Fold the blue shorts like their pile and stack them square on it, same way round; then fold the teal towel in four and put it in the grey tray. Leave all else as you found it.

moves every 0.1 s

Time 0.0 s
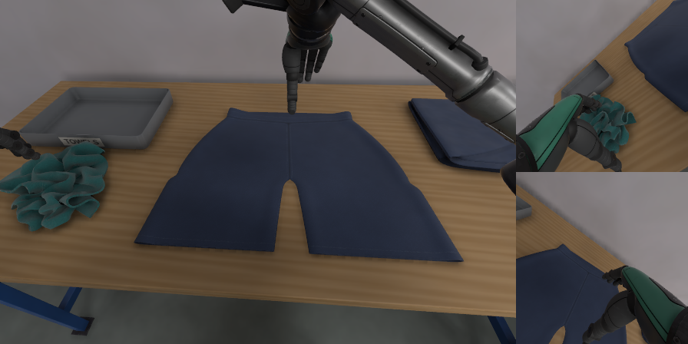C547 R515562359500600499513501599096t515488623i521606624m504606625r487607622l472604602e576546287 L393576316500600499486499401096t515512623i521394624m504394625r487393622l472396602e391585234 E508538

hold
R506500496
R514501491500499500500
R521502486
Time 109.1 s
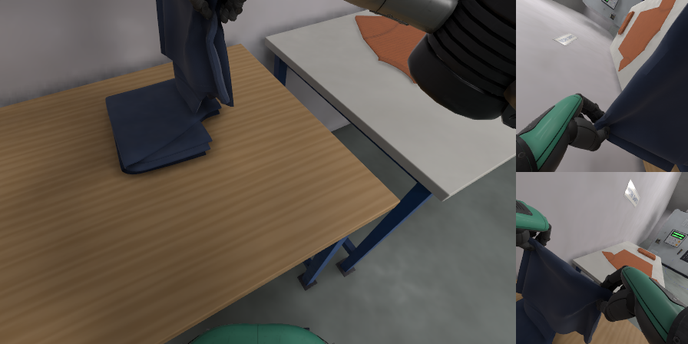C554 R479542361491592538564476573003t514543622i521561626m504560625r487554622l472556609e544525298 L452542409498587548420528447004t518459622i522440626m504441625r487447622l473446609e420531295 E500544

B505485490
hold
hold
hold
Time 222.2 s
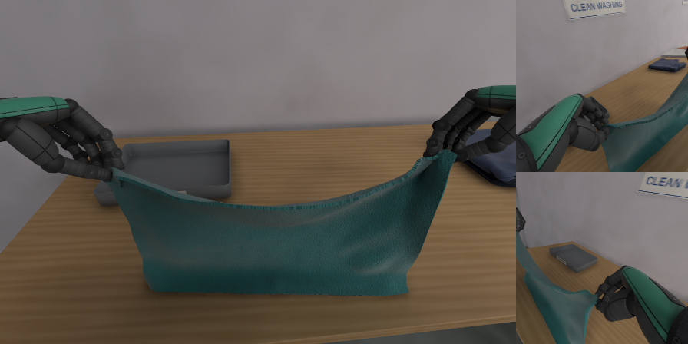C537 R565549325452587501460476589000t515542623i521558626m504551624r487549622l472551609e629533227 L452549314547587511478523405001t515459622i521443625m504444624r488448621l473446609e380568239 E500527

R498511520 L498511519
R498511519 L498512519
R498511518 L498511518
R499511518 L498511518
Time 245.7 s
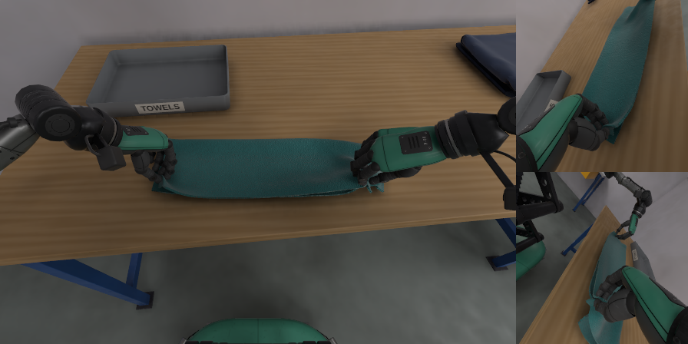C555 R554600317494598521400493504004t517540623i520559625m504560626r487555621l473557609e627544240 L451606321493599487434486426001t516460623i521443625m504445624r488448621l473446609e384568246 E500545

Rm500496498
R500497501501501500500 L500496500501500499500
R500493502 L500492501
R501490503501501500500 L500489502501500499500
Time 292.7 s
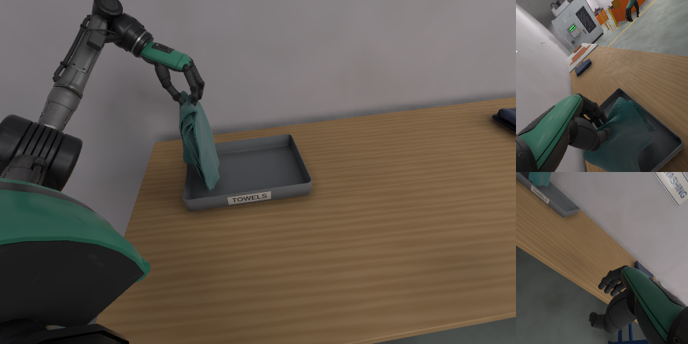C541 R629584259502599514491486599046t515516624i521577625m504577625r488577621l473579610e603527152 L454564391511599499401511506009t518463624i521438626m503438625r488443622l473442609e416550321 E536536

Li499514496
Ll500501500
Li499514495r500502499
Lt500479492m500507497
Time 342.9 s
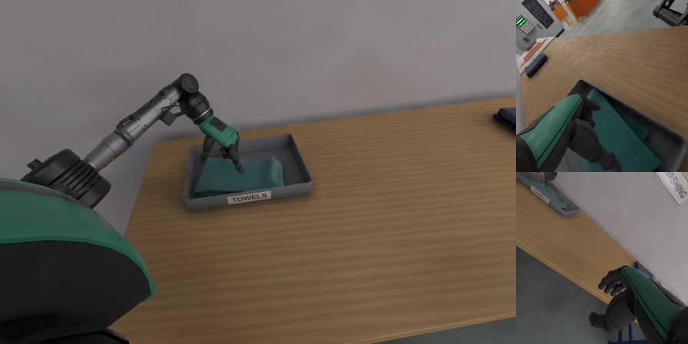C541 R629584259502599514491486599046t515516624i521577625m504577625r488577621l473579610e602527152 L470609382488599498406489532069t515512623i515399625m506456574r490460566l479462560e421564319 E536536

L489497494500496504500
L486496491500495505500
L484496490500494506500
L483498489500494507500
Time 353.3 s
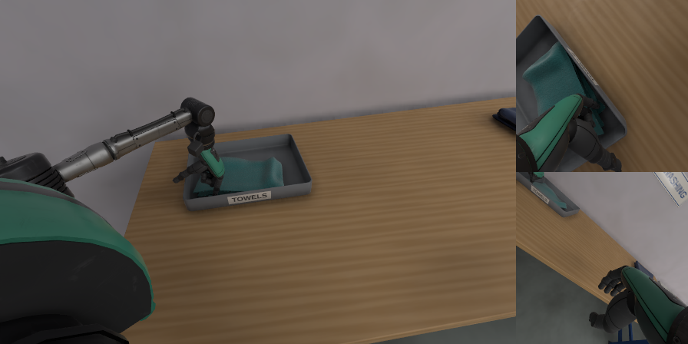C541 R629584259502599514491486599046t515516624i521577625m504577625r488577621l473579610e603527152 L451619370435576491424435494071t515512623i515395624m506456574r490460566l479462560e410560314 E536536

L498502499
L496502499
L494501499
L493502500
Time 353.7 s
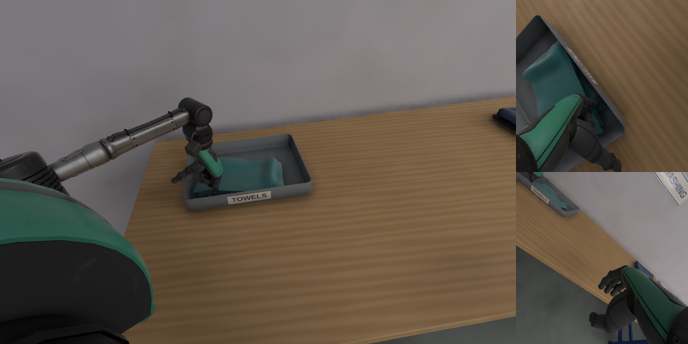C541 R629584259502599514491486599046t515516624i521577625m504577625r488577621l473579610e602527152 L450619370436576491424435494072t515512623i515393623m506456574r490460566l479462560e409560313 E536536

L492502500
L491502500i500498499
L491502499
L492502499i499499500
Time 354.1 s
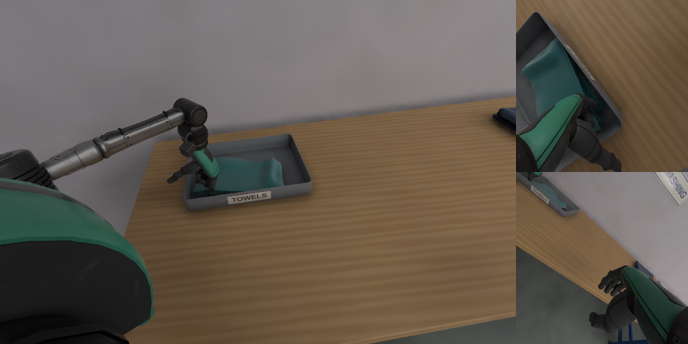C541 R629584259502599514491486599046t515516624i521577625m504577625r488577621l473579610e602527152 L447619370436576491424435494072t515512623i515393623m506456574r490460566l479462560e408558312 E536536

L492502500
L492502500i500499500
L492502500i500501500
L493502500
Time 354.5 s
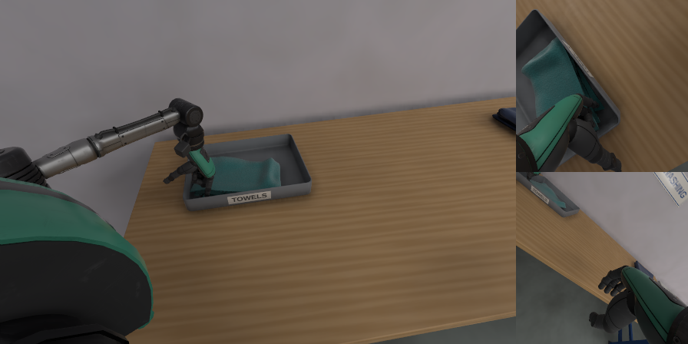C541 R629584259502599514491486599046t515516624i521577625m504577625r488577621l473579610e602527152 L445619370436576491424435494072t515512623i515394623m506456574r490460566l479462560e406556312 E536536

Li500502501
hold
Li501498499
hold
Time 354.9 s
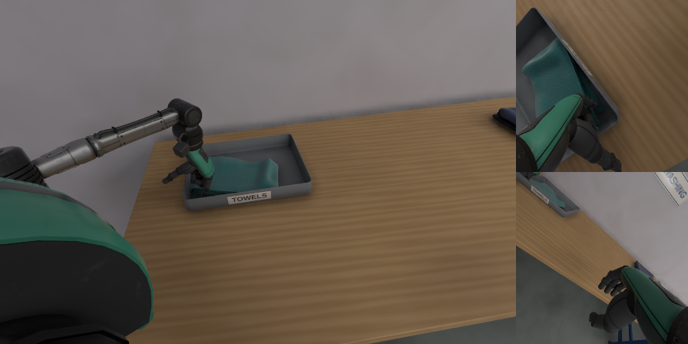C541 R629584259502599514491486599046t515516624i521577625m504577625r488577621l473579610e602527152 L444619370436576491424435494071t515512623i515396624m506456574r490460566l479462560e406556311 E536536

hold
Li500497499
Li500495498
hold
Li500495498
hold
Li500494498
hold
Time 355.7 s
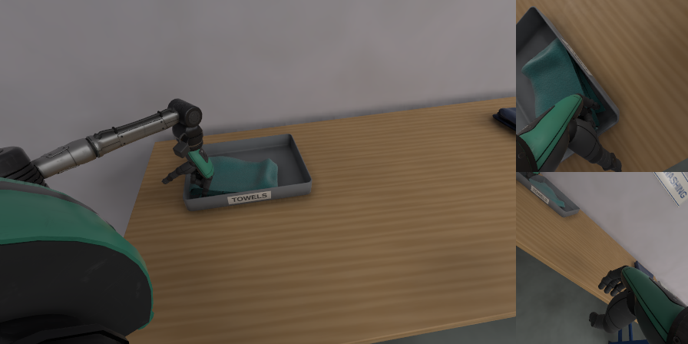C541 R629584259502599514491486599046t515516624i521577625m504577625r488577621l473579610e602527152 L444619370435576491424435495071t515512623i515396624m506456574r490460566l479462560e406556311 E536536

Li500494498
hold
Li500495498
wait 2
L499501500
L497501500
L496502500
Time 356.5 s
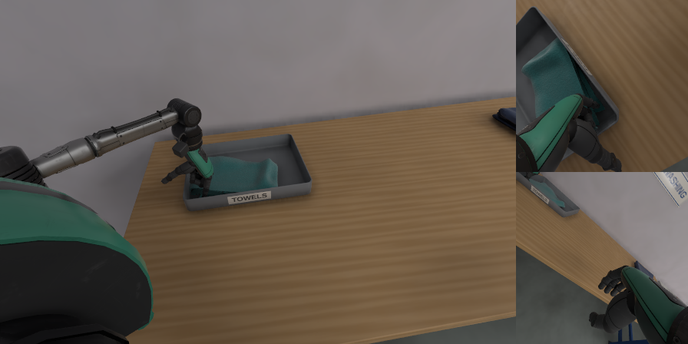C541 R629584259502599514491486599046t515516624i521577625m504577625r488577621l473579610e603527152 L444619370435576491424435495072t515512623i515394623m506456574r490460566l479462560e406555311 E536536

L495502500
L494502500
L493502500i500499499
L492502500i501500500
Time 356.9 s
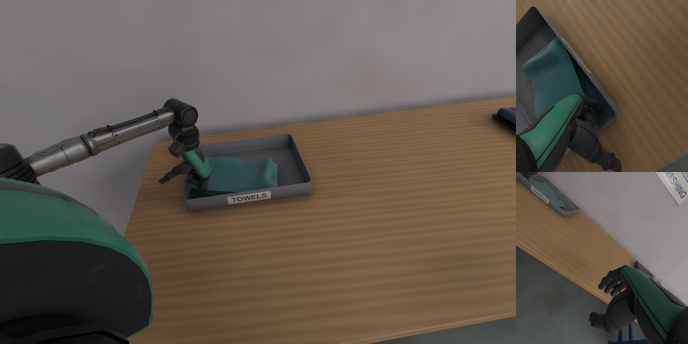C541 R629584259502599514491486599046t515516624i521577625m504577625r488577621l473579610e602527152 L442619370436576491424435494073t515512623i515391622m506456574r490460566l479462560e404554311 E536536

L492502500i501501500
L493501501i501500500
L494501500
L495501500
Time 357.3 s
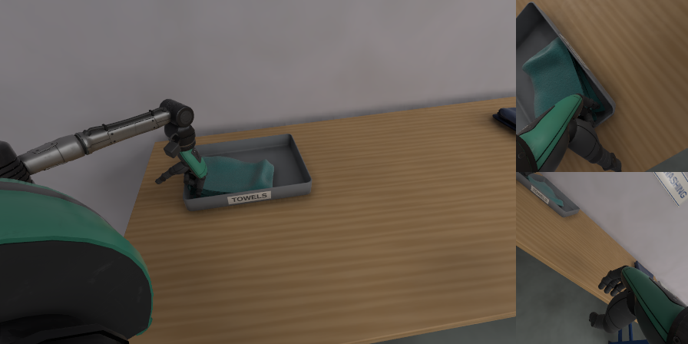C541 R629584259502599514491486599046t515516624i521577625m504577625r488577621l473579610e602527152 L439619370436576491424435495071t515512623i516395624m506456574r490460566l479462560e403552310 E536536

L496501500i500498499
L497501500
hold
hold
Li499496498
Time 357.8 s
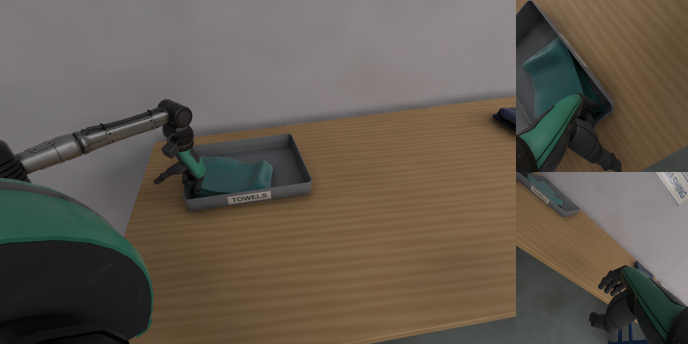C541 R629584259502599514491486599046t515516624i521577625m504577625r488577621l473579610e602527152 L438619370435576491424435495070t515512623i515396624m506456574r490460566l479462560e403551310 E536536

hold
Li499495498
Li500495497
Li500494497
Li500494497
hold
Li500493497
Li500492496
hold
Li500492496
hold
Li500492496
hold
Li500491496
L500501500i501491496
hold
L500499500
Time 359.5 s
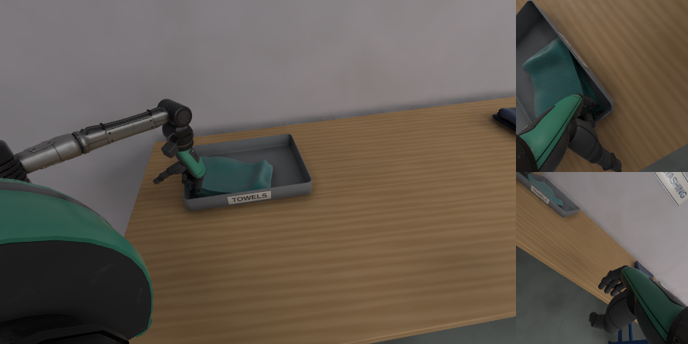C541 R629584259502599514491486599046t515516624i521577625m504577625r488577621l473579610e603527152 L438619370435576491424435494072t515512623i515392623m506456574r490460566l479462560e403551310 E536536

L500494500
L500489500
L500484500i500499499
L500482500i499504501
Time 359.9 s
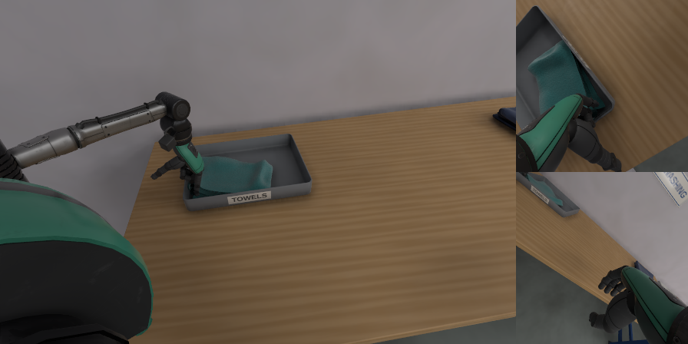C541 R629584259502599514491486599046t515516624i521577625m504577625r488577621l473579610e603527152 L438615370435576491425435495074t515512623i516389622m506456574r490460566l479462560e403549310 E536536

L500483499i499505502
L501486500500500499500
L504490503501501496500
L508492505501501492500
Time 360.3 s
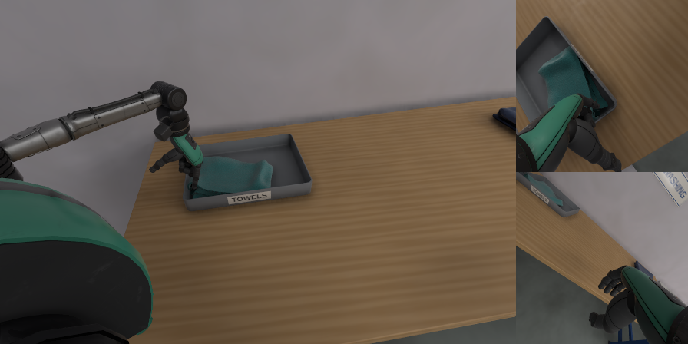C541 R629584259502599514491486599046t515516624i521577625m504577625r488577621l473579610e603527152 L439609370437577492423437495071t515512623i515395624m506456574r490460566l479462560e402546310 E536536

L511493507501501490500
L512493508502502489500
L513492509502502488500
L513492509502502487500
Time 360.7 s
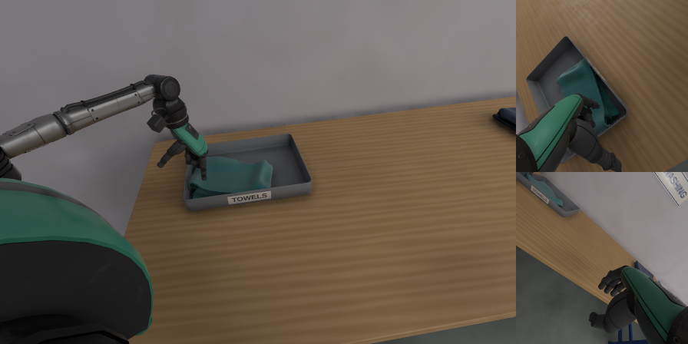C541 R629584259502599514491486599046t515516624i521577625m504577625r488577621l473579610e603527152 L445605374452588495412452495071t515512623i515394624m506456574r490460566l479462560e402546310 E536536

L513492508502502487500
L512493507502502488500
L511493507502502490500
L508495506501501492500
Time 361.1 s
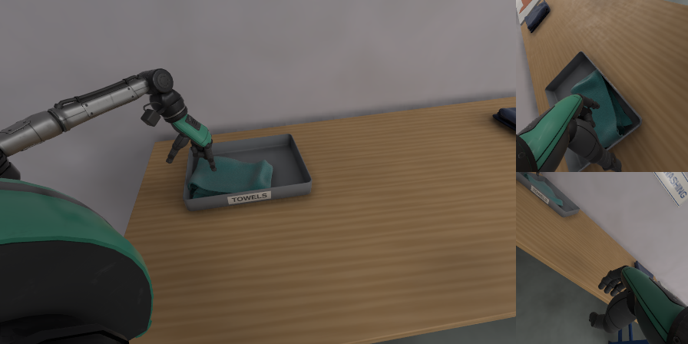C541 R629584259502599514491486599046t515516624i521577625m504577625r488577621l473579610e603527152 L451603378467594499406467497071t515512623i515394624m506456574r490460566l479462560e401545309 E536536

hold
hold
L500500500
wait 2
Li502500500m500500506r500500502
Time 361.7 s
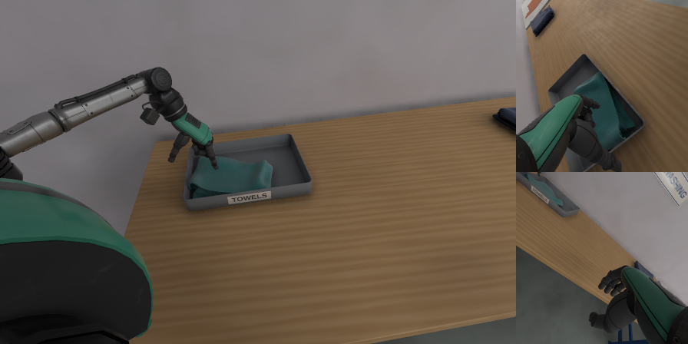C541 R629584259502599514491486599046t515516624i521577625m504577625r488577621l473579610e603527152 L452603378469595499405469497071t515512623i515394624m506456574r490460566l479462560e402546310 E536536

Li504500500m499494525r499500518l501502507
Li505499500m498469545r497482545l500496530
Li504497499m499444543r494449553l496469547
Lm502447526r498436536l491441537
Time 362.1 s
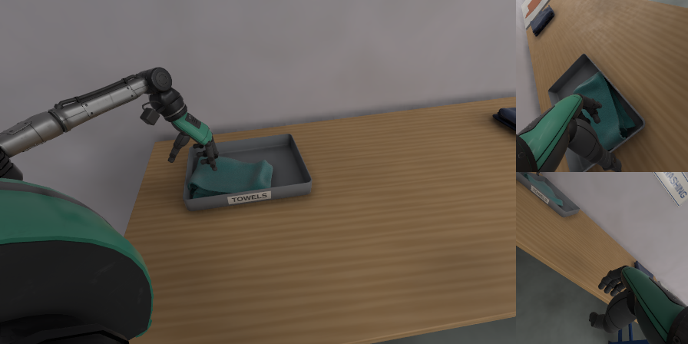C541 R629584259502599514491486599046t515516624i521577625m504577625r488577621l473579610e603527152 L452603378469595499405469497083t515512623i520397625m506431619r488445611l479458591e402546310 E536536

Lm498468507r500455512l491441514
Li501497499m499485500r502477499l497466497
Lr501491498l501487494
Ll501493496
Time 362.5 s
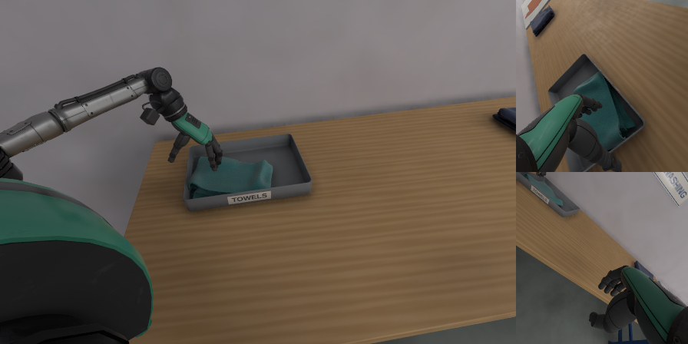C541 R629584259502599514491486599046t515516624i521577625m504577625r488577621l473579610e603527152 L452603378469595499405469497096t515512623i521397625m504394626r488395622l472400605e402546310 E536536

Li500497499
Lr500499500
hold
hold
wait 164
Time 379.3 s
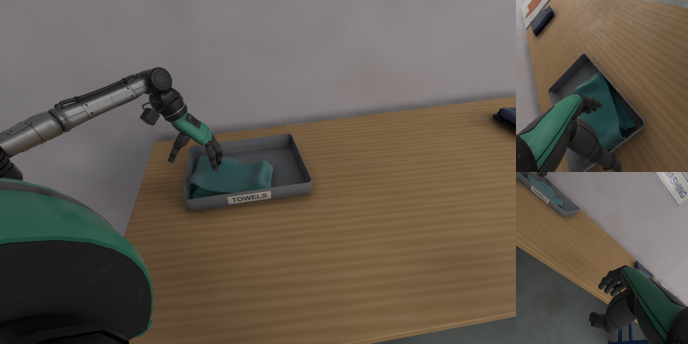C541 R629584259502599514491486599046t515516624i521577625m504577625r488577621l473579610e603527152 L452603378469595499405469497096t515512623i521395624m504394626r488393622l472396602e402546310 E536536

L503502502500502497500t500499501i500501501m500502500r500502500l500501501
L507505503500504495500t500497501i500503501m500503500r500503500
L511507505500504494500m500503500r500503500l501502501
L512508506499504494500t500498501i500503501r500502500
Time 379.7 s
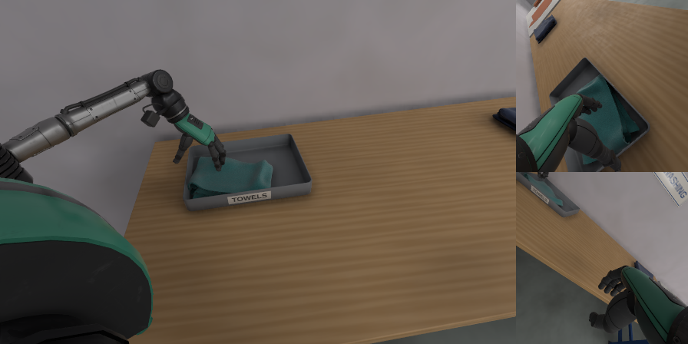C541 R629584259502599514491486599046t515516624i521577625m504577625r488577621l473579610e603527152 L455604379475597500403475501096t515510624i521397625m504396626r488396622l472397603e403550311 E536536

L513509507499504494500t500497501m500499500r500503500l500503501
L515510508500504494500t500489502i500505501m500501500r500504500l500503502
L516510508500504494500t500496501i500503500m500504500l500501501
L515511507500504494500t500497500i500503500r500504500
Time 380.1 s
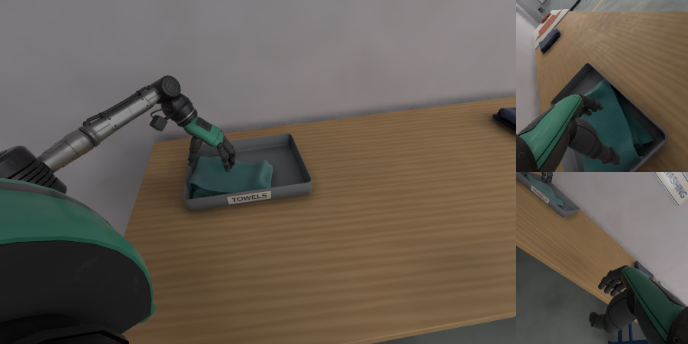C541 R629584259502599514491486599046t515516624i521577625m504577625r488577621l473579610e603527152 L461609383484599500402484507087t515502626i521402626m504398626r488400622l472400604e409559313 E536536

L514511507500504494500t500501499i500501499m500504500l500502501
L513511507500504494500t500499499i500503500m500504500r500504500l500503502
L512511506499504494500t500498499m500504499
L509510505499503494500t500496501m500501500r500504500l500504502
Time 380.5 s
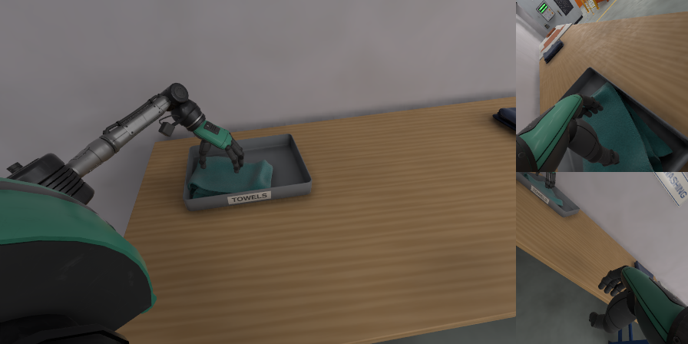C541 R629584259502599514491486599046t515516624i521577625m504577625r488577621l473579610e603527152 L467614386494600500401494513083t515502625i521405626m504403625r488404622l472403606e416564316 E536536

L506510504500503494500t501481501i500510501m500505500
L504510502500504495500t500498500i500502499m500503500
L502509501500503497500t500489500i500503500m500504500
L500508501t499509499i500496499m500501500
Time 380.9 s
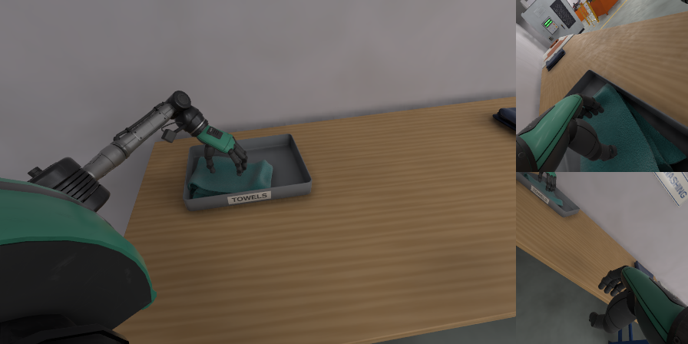C541 R629584259502599514491486599046t515516624i521577625m504577625r488577621l473579610e603527152 L470617387501600499402501518069t515492625i521410626m504407625r488407622l472405607e420567317 E536536

L500509500
L500509500
L499508500
L500506500
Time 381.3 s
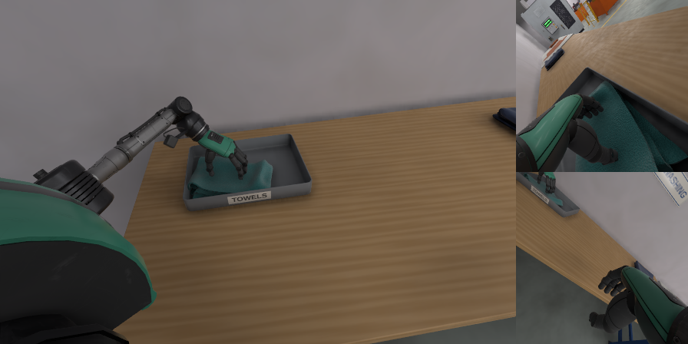C541 R629584259502599514491486599046t515516624i521577625m504577625r488577621l473579610e603527152 L470622387501600499402501518076t515499625i521407625m504407625r488407622l472405607e421568317 E536536

L500505500
L500505500
L500504500
hold
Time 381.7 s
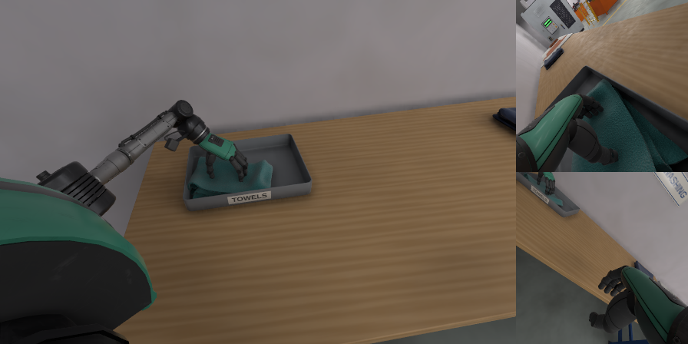C541 R629584259502599514491486599046t515516624i521577625m504577625r488577621l473579610e603527152 L470624387501600499402501518077t515499625i521407625m504407625r488407622l472405607e421569317 E536536

L500501500
hold
Lm499499500
Lt501500499
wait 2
L500501501500499500500
L501501502500498500500
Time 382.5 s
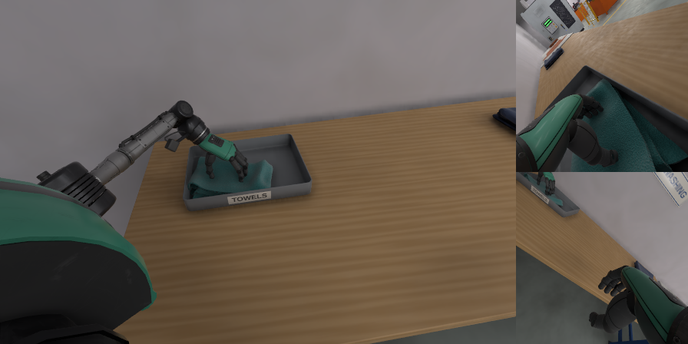C541 R629584259502599514491486599046t515516624i521577625m504577625r488577621l473579610e603527152 L470624387501600499402501518077t515499624i521407625m504407625r488407622l472405607e422569317 E536536

L502500503500497500500
L502500504500497500500
L502500504500497500500t500500501
L502500505500497500500
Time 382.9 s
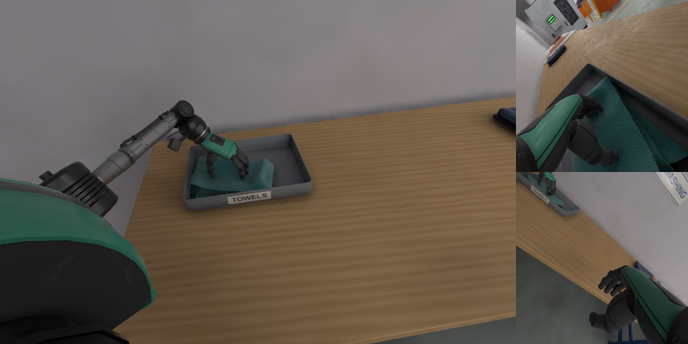C541 R629584259502599514491486599046t515516624i521577625m504577625r488577621l473579610e603527152 L471624388501600499401501514077t516500624i521407625m504407625r488407622l472405607e422569317 E536536

L502501505t499499501
L502501505501498500500i501501500
L503500505501497500500
L503500504500497500500t499500500i500501500r500502500l500502501
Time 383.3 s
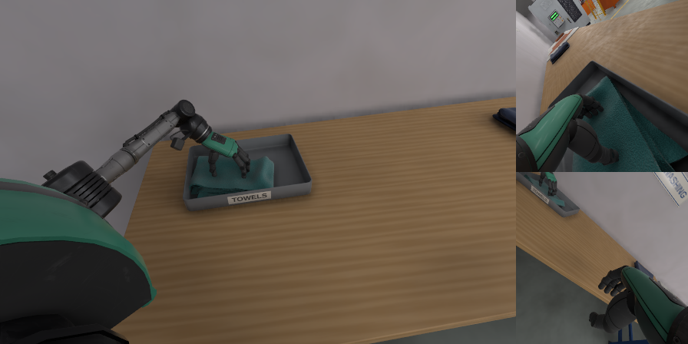C541 R629584259502599514491486599046t515516624i521577625m504577625r488577621l473579610e602527152 L471624390501600500401501511077t515499625i521407625m504407625r488407622l472405607e424569318 E536536

L503501504500498500500t500495500i499503500m500502500r500506500l501506502
L503501504500498500500t500491501i499505501m500503500
L503500503500497500500
L504500503500496500500t500495500i500503500m500502500r500503500l500502500
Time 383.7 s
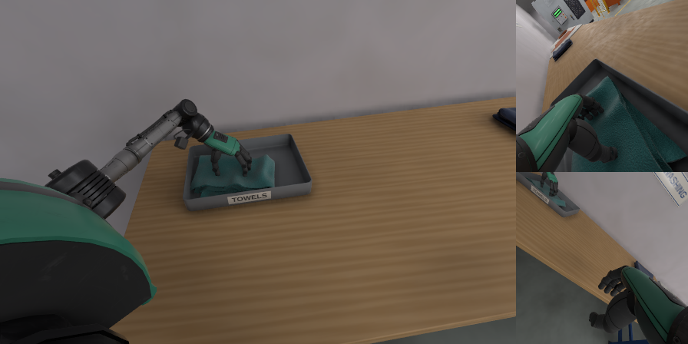C541 R629584259502599514491486599046t515516624i521577625m504577625r488577621l473579610e603527152 L473624392501600500400501507070t515495625i521410626m504409625r488412622l473411609e425570318 E536536

L504501503500496500500t500499500i500501500
L505501503500497500500t500501499
L505500502500497500500m500501500r500502500l500502500
L505500502500497500500
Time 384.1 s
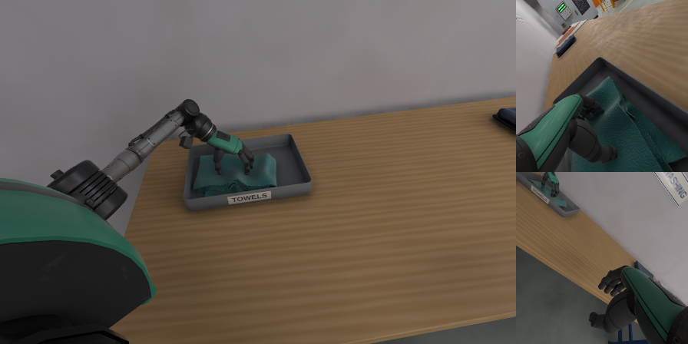C541 R629584259502599514491486599046t515516624i521577625m504577625r488577621l473579610e603527152 L475624393501600500400501502068t515495625i521412626m504410625r488414622l473412609e426570319 E536536

L505501503500497500500
L505501503500497500500t500499500m500501500r500502500l500501500
L505500502500496500500
L504500502500496500500
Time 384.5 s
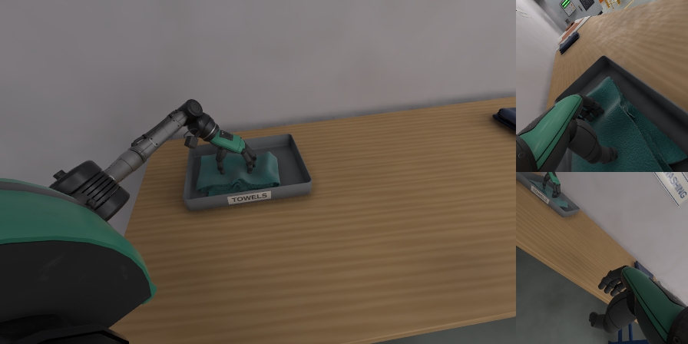C541 R629584259502599514491486599046t515516624i521577625m504577625r488577621l473579610e603527152 L477624394501600499400501496068t515496624i521413626m504411625r488417622l473415609e426570319 E536536

L503500502501497500500
L503500501501497499500
Lt499500500
hold
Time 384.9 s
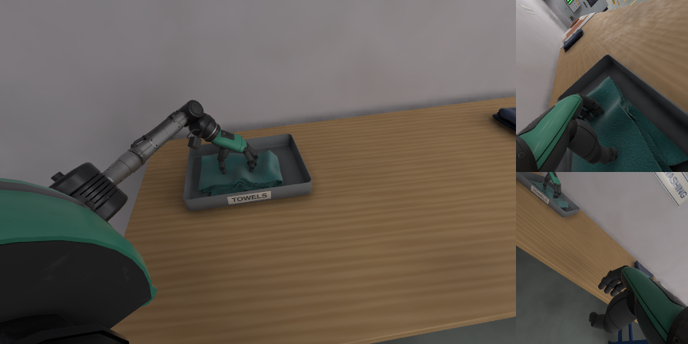C541 R629584259502599514491486599046t515516624i521577625m504577625r488577621l473579610e603527152 L478624395502600500400502492068t515496624i521413626m504411625r488417622l473415609e425571318 E536536

hold
L501499500i500499499r499499500l500499500
L501497499t500501500i500498499m500499500r499496500l500496500
L501495499t500502500i500496499m500497500r500492500l500493499
L500494499i500496500r500492500l500494499
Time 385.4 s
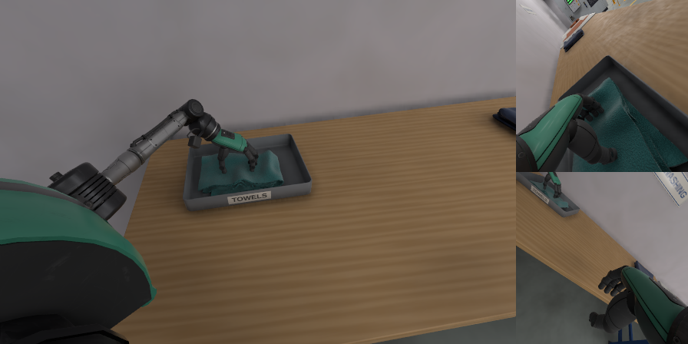C541 R629584259502599514491486599046t515516624i521577625m504577625r488577621l473579610e603527152 L478623394502600500400502492071t515497624i521411625m504411625r487413622l473410609e425570318 E536536

L500494499500499500500l500496499
L501495498t500499500i500501500m500501500r500499500l500499500
L501495497m500501500
L501496495t500498500i500503500m500502500r500502500l500502501e493496499
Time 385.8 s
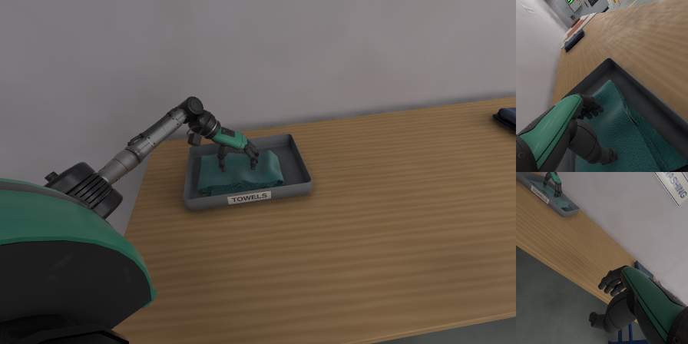C541 R629584259502599514491486599046t515516624i521577625m504577625r488577621l473579610e603527152 L479621394501600500400501491073t515497624i521409625m504409625r487409622l472407608e423570317 E536536

L502497494500499500500t501495500i500503500
L502498493t500498500m500502500r500502500l500501500
L502497492t500496500i500504500r500502500l500502501
L501498491t500491500i500507500m500504500r500503500l500502501
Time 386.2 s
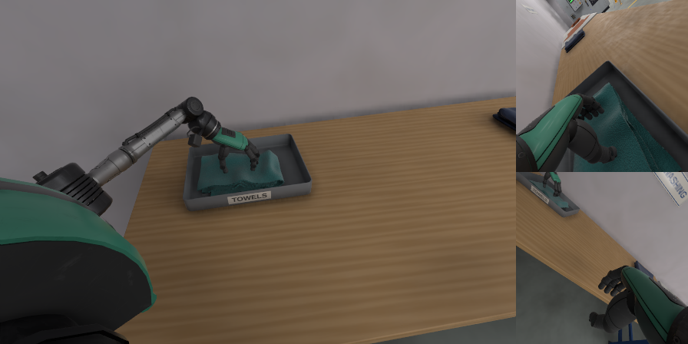C541 R629584259502599514491486599046t515516624i521577625m504577625r488577621l473579610e603527152 L479620391501600500401501490067t515494624i521412625m504411625r487411622l473410609e420569316 E536536

L502498491499499500500t500499500i500502500m500501500
L502498490t500494500i500504500m500503500r500503500l500502500
L502498491t500502500i500498500l499499499
L502498492t500501500i500500501m500503500r500502500l500500499
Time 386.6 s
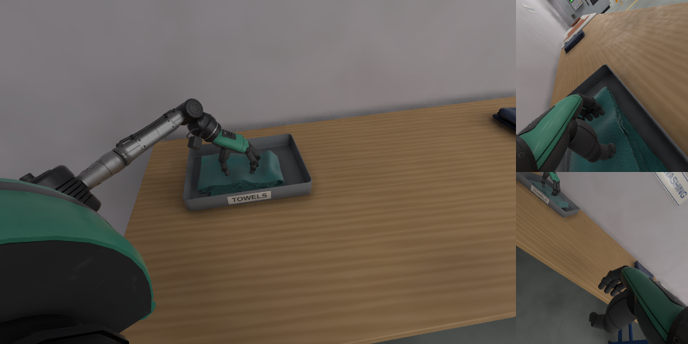C541 R629584259502599514491486599046t515516624i521577625m504577625r488577621l473579610e603527152 L480619387501600500401501489057t515488624i521417625m504414625r488414622l473414610e416568314 E536536

L502499493500499500500t500501500i500499500r500502500l500500499
L501499495l501503500
L500499497l499498499
Ll499496498
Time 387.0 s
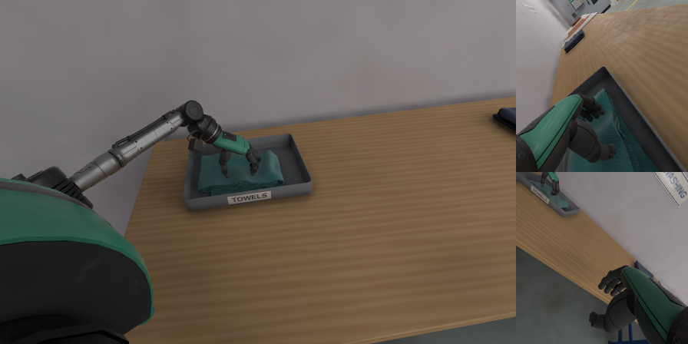C541 R629584259502599514491486599046t515516624i521577625m504577625r488577621l473579610e603527152 L481618384501600500401501488058t515490624i521417625m504416625r488416622l474419611e414567313 E536536

hold
hold
L500501499i500501500m500501500r500501500l499497498
L500503499t500498500i500502500m500502500r500502500l499494498
